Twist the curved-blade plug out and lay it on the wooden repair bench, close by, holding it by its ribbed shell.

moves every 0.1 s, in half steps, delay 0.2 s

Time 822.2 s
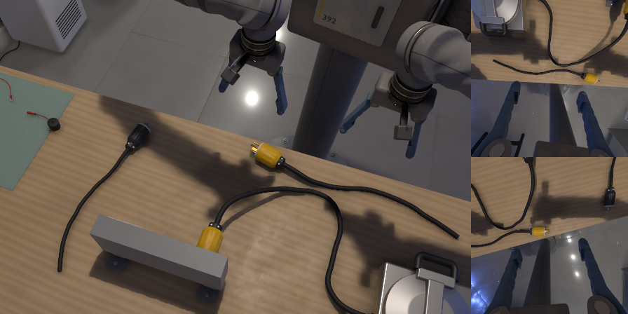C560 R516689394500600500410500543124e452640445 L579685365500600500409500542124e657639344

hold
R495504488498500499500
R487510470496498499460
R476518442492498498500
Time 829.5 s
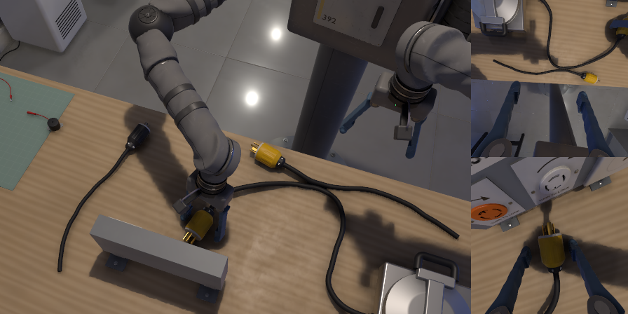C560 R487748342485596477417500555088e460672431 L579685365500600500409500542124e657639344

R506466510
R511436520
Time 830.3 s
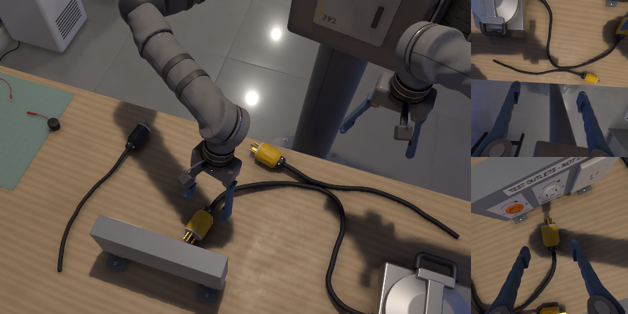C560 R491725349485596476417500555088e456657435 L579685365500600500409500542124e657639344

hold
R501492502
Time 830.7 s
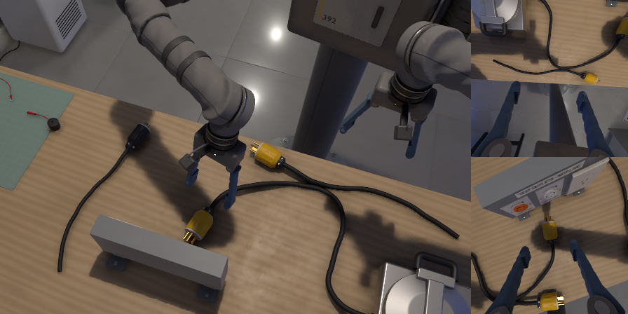C560 R492719351485596477417500555088e455654436 L579685365500600500409500542124e657639344

hold
hold
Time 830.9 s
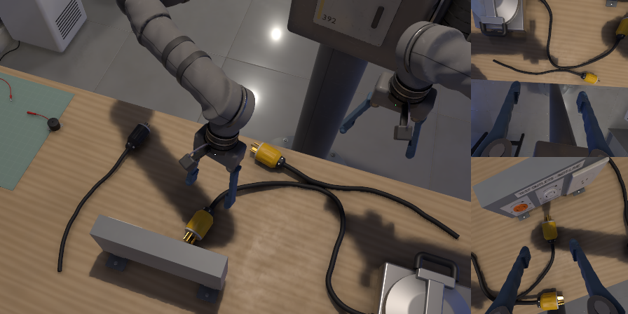C560 R492718351485596477417500555088e455654436 L579685365500600500409500542124e657639344

hold
hold
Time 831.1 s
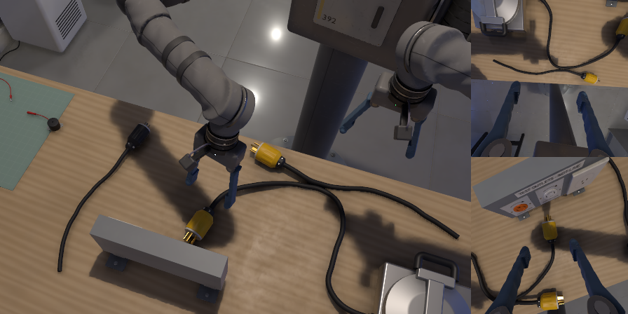C560 R492718351485596477417500555088e455654436 L579685365500600500409500542124e657639344

hold
hold
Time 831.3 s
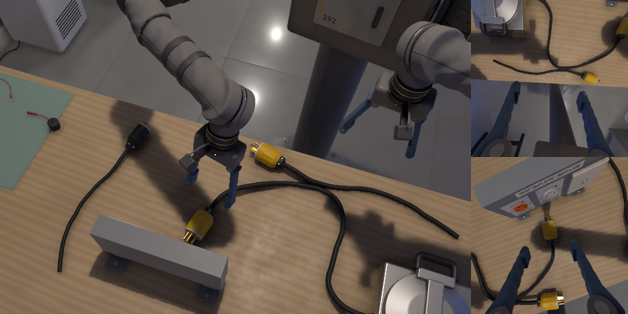C560 R492718351485596477417500555088e455654436 L579685365500600500409500542124e657639344

hold
hold
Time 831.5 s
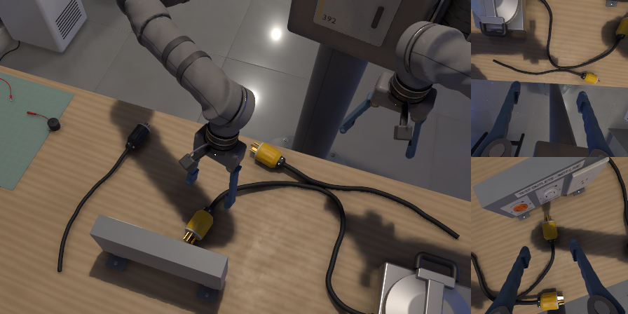C560 R492718351485596477417500555088e455654436 L579685365500600500409500542124e657639344

done
